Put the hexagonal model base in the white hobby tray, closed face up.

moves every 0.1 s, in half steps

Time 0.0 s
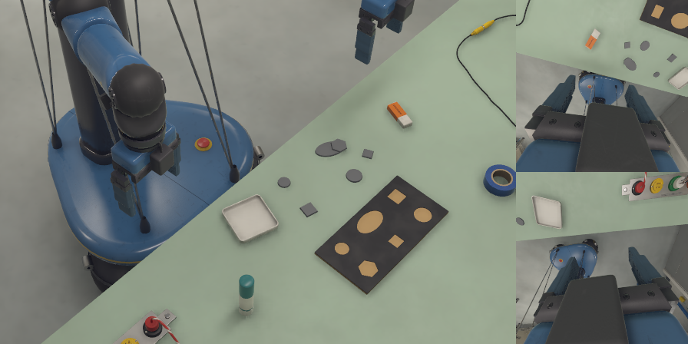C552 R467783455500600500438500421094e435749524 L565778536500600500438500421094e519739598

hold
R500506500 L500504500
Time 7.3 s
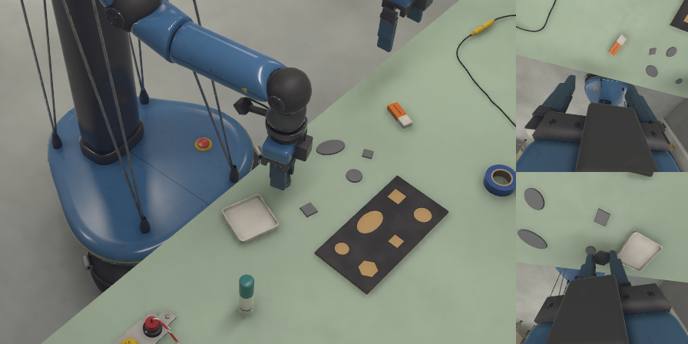C552 R520816485500600500461501408029e455752530 L578786552500600500438500421094e522748605

R437516436
R445522444
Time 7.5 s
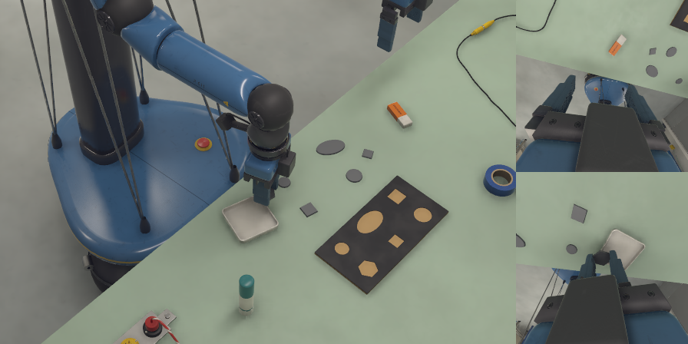C552 R513818477500600501461501408029e452753528 L578786552500600500438500421094e522748605

R464520463
R479516479
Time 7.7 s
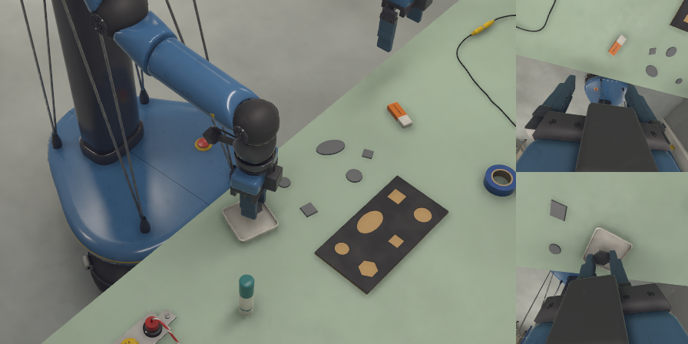C552 R509820473500600501461501408029e451753527 L578786552500600500438500421094e522748605

R492510491
R499502499
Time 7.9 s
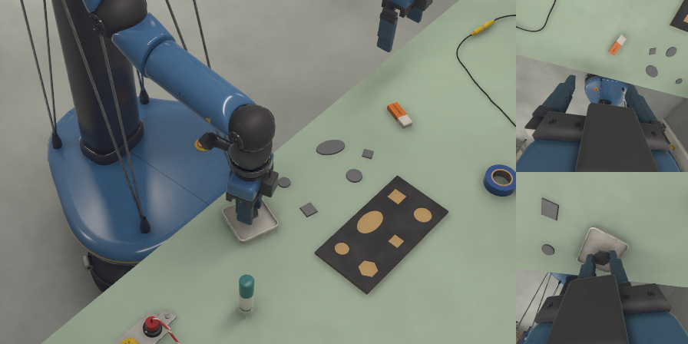C552 R508822471500600500461500408029e450753526 L578786552500600500438500421094e522748605

hold
hold
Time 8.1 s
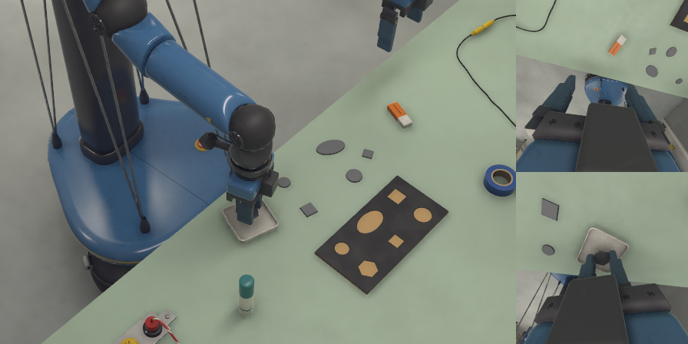C552 R508822471500600500461500408029e450753526 L578786552500600500438500421094e522748605

R500518500
R501532501
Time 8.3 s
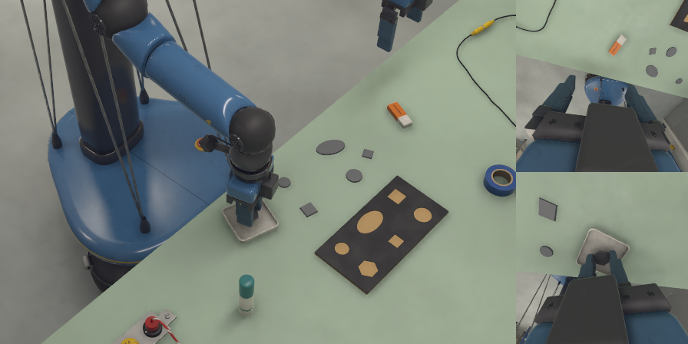C552 R508824471500600500461500408029e451753526 L578786552500600500438500421094e522748605

R501526501
R500514500
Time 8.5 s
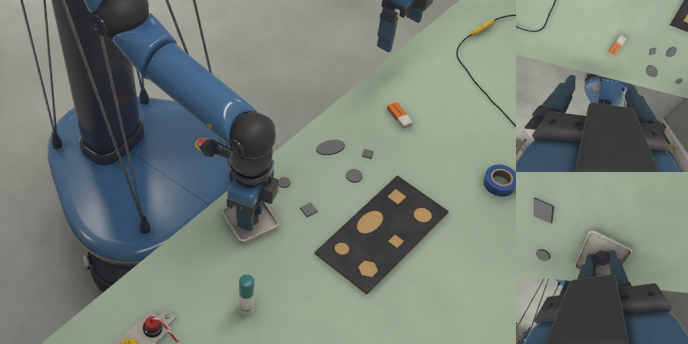C552 R508827471500600500461500408029e451752526 L578786552500600500438500421094e522748605

hold
hold
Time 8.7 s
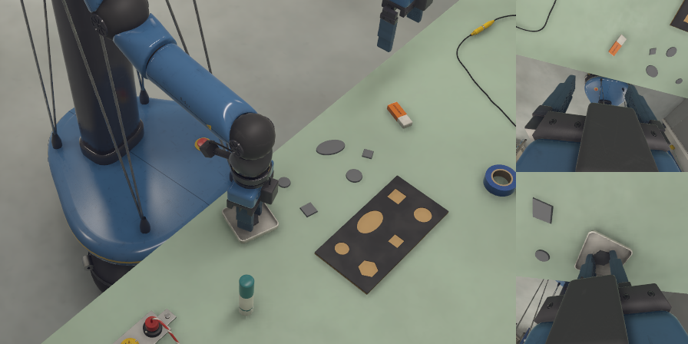C552 R508827471500600500461500408029e451752525 L578786552500600500438500421094e522748605

R499500501500500500510
R500498500500500500508
R500498500
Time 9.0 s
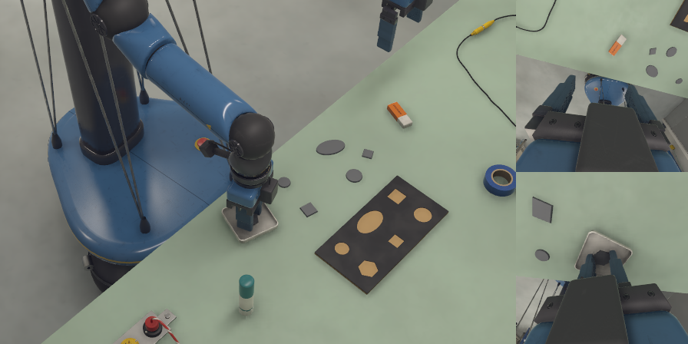C552 R508827472500600500461500408029e451752526 L578786552500600500438500421094e522748605

R500496500
R500482500
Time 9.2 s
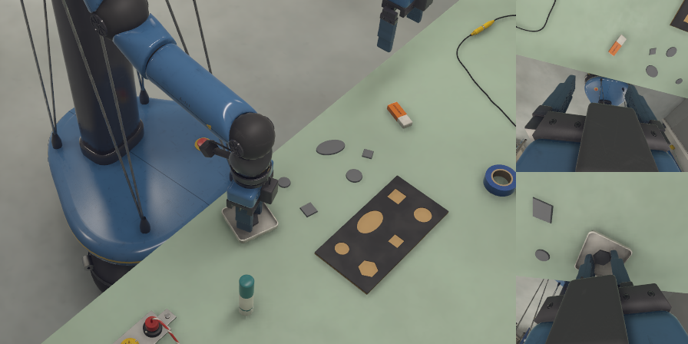C552 R508827471500600500461500408039e451752526 L578786552500600500438500421094e522748605

R500464500500500500540
R499442501500500500540
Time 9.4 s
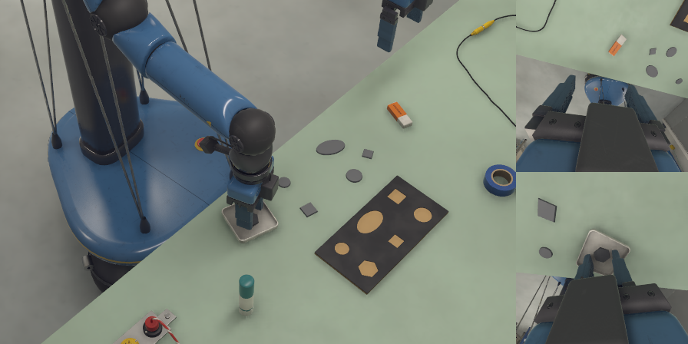C552 R508823471500600500461500408037e450753526 L578786552500600500438500421094e522748605

R499426501500500500540
R500422500500500500540
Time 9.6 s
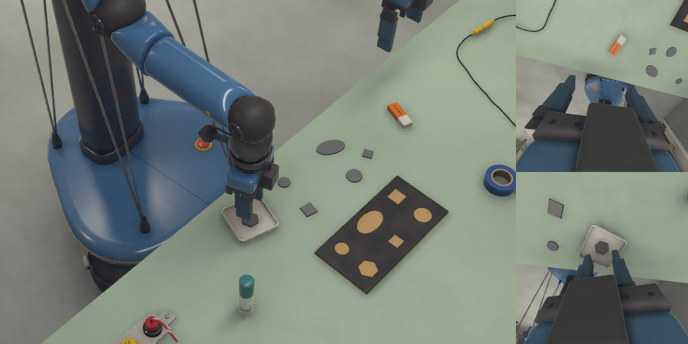C552 R508815472500600500461500408037e450753527 L578786552500600500438500421094e522748605

R500428500500500500540
R500446500501500501540
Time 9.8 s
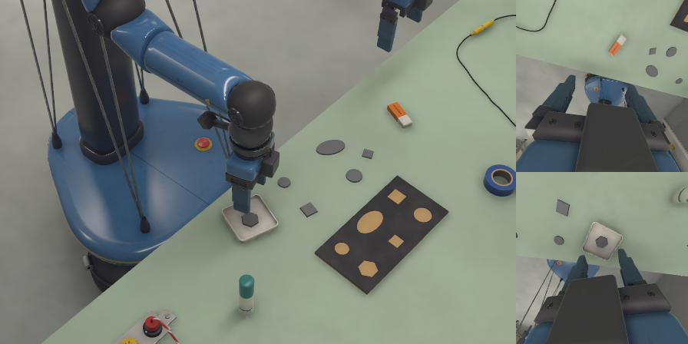C552 R508807472500600500461500408065e450753527 L578786552500600500438500421094e522748605

R500466500501500501529
R500484500
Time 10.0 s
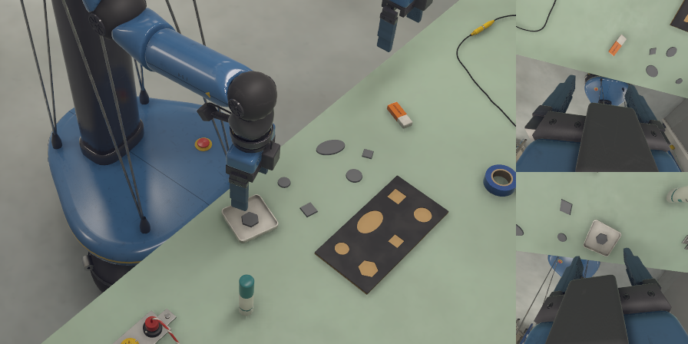C552 R508803472500600500461500408077e450753526 L578786552500600500438500421094e522748605

hold
hold
